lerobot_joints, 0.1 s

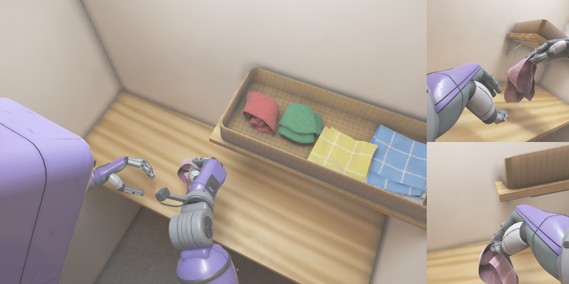R joints 25 13 -33 128 -5 -71 76, 457 11 1022, 36 62 -70, 91 -38 14, 0, tips 15 38 125, 22 50 126, 4 49 127, -13 47 121. L joints -1 25 6 108 93 -49 -17, 381 146 924, 7 -84 -53, -96 9 -27, 39, tips 14 -20 125, 21 -74 126, 4 -74 125, -13 -74 122. Torso joints 506. Base. Camera 183 -213 1748, 42 26 -87, 44 -90 -5
{"right_j1.pos": 24.6, "right_j2.pos": 12.6, "right_j3.pos": -33.4, "right_j4.pos": 128.2, "right_j5.pos": -5.4, "right_j6.pos": -70.8, "right_j7.pos": 75.8, "right_grip.pos": 0, "right_thumb_x.pos": 14.9, "right_thumb_y.pos": 37.9, "right_thumb_z.pos": 125.2, "right_index_x.pos": 21.6, "right_index_y.pos": 50.0, "right_index_z.pos": 125.6, "right_middle_x.pos": 4.3, "right_middle_y.pos": 48.7, "right_middle_z.pos": 126.8, "right_ring_x.pos": -12.9, "right_ring_y.pos": 47.5, "right_ring_z.pos": 121.1, "left_j1.pos": -1.0, "left_j2.pos": 25.0, "left_j3.pos": 5.9, "left_j4.pos": 108.1, "left_j5.pos": 93.1, "left_j6.pos": -49.2, "left_j7.pos": -16.8, "left_grip.pos": 40, "left_thumb_x.pos": 14.4, "left_thumb_y.pos": -19.8, "left_thumb_z.pos": 124.6, "left_index_x.pos": 21.3, "left_index_y.pos": -73.7, "left_index_z.pos": 125.6, "left_middle_x.pos": 4.4, "left_middle_y.pos": -73.6, "left_middle_z.pos": 125.4, "left_ring_x.pos": -12.8, "left_ring_y.pos": -73.9, "left_ring_z.pos": 121.9, "t1.pos": 505.6, "forward.pos": 0.0, "left.pos": 0.0, "turn_left.pos": 0.0}

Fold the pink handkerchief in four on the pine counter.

{"right_j1.pos": 24.6, "right_j2.pos": 12.6, "right_j3.pos": -33.4, "right_j4.pos": 128.2, "right_j5.pos": -5.4, "right_j6.pos": -70.8, "right_j7.pos": 75.8, "right_grip.pos": 0, "right_thumb_x.pos": 15.3, "right_thumb_y.pos": 47.6, "right_thumb_z.pos": 122.2, "right_index_x.pos": 20.6, "right_index_y.pos": 43.8, "right_index_z.pos": 123.7, "right_middle_x.pos": 4.2, "right_middle_y.pos": 44.0, "right_middle_z.pos": 124.5, "right_ring_x.pos": -12.9, "right_ring_y.pos": 47.4, "right_ring_z.pos": 121.1, "left_j1.pos": -3.4, "left_j2.pos": 22.3, "left_j3.pos": 6.2, "left_j4.pos": 109.3, "left_j5.pos": 93.1, "left_j6.pos": -46.4, "left_j7.pos": -10.0, "left_grip.pos": 40, "left_thumb_x.pos": 14.7, "left_thumb_y.pos": -20.4, "left_thumb_z.pos": 124.6, "left_index_x.pos": 21.2, "left_index_y.pos": -73.7, "left_index_z.pos": 125.6, "left_middle_x.pos": 4.5, "left_middle_y.pos": -73.5, "left_middle_z.pos": 125.4, "left_ring_x.pos": -12.9, "left_ring_y.pos": -73.7, "left_ring_z.pos": 121.9, "t1.pos": 505.6, "forward.pos": -0.2, "left.pos": 0.0, "turn_left.pos": 0.0}
